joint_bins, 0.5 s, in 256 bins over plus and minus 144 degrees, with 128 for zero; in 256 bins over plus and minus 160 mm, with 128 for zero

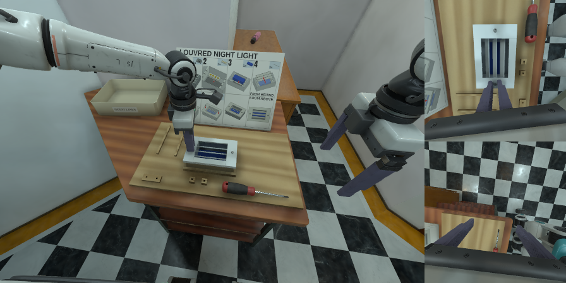R joints 120 63 -113 118 -77 87 -33, 390 -283 959, 0 0 -100, -100 8 0, 123. L joints 110 19 -122 86 -68 68 151, 501 100 880, 0 0 -100, -100 -7 0, 14. Torso joints 332. Base. Head 4 48. Camera 149 5 1299, 67 4 -74, 6 -100 0

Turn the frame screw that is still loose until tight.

128 128 128 128 128 128 128 245 127 128 129 127 128 129 122 2 128 128 128 128 128 128
